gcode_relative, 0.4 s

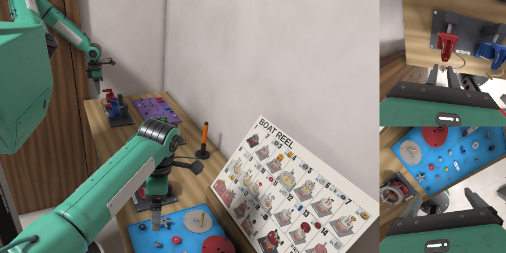R 517 -256 998, 0 0 -100, 0 -100 0, 110. L 169 631 917, -1 0 -100, 36 -93 0, 24. Base. Camera 530 -764 1536, 9 86 -50, 100 -6 8

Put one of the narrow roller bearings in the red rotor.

T2 G91 G1 X-0.2 Y0.3 Z3.5 A0.0 B0.0 C0.0 S31.0
